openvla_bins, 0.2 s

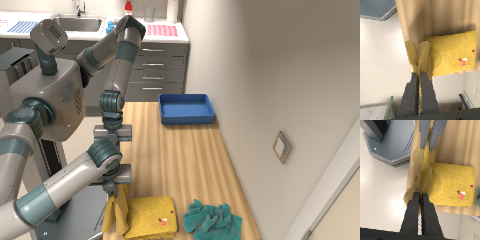R -227 249 897, -12 61 78, 99 -1 16, 6. L -243 177 989, -5 92 39, 99 -1 15, 6. Base. Camera 1798, 8 -79 -61

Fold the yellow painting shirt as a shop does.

134 134 135 128 128 128 10 134 133 134 128 128 128 11 128 128 128
